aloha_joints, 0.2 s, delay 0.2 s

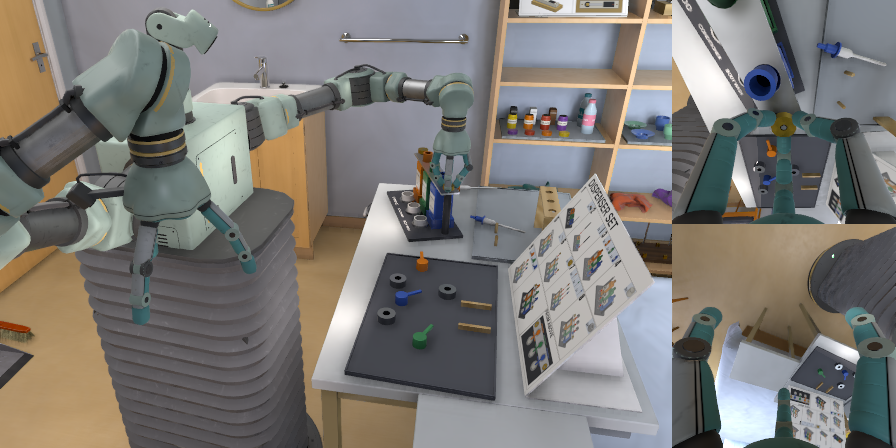R joints 169 73 -126 113 -130 165 57, 278 -417 1176, 0 0 -100, 0 100 0, 142, tips 0 -82 147, 71 41 147, -71 41 147. L joints 99 60 -95 85 -124 115 19, 514 428 956, 0 0 -100, 85 52 0, 22, tips 0 19 146, 17 -9 146, -16 -9 146. Torso joints 316. Base. Camera 634 -894 1537, -27 84 -47, 95 30 -2
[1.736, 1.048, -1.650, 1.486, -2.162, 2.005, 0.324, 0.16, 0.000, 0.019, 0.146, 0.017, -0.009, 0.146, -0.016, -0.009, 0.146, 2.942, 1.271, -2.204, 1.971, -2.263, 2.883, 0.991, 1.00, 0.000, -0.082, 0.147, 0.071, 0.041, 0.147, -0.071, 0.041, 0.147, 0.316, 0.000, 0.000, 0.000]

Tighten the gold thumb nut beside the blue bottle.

[1.812, 1.047, -1.768, 1.497, -2.080, 1.933, -0.659, 0.04, 0.000, -0.001, 0.136, -0.009, 0.004, 0.130, 0.009, 0.006, 0.129, 2.945, 1.272, -2.205, 1.972, -2.264, 2.885, 0.990, 1.00, 0.000, -0.082, 0.147, 0.071, 0.041, 0.147, -0.071, 0.041, 0.147, 0.316, 0.000, 0.000, 0.000]
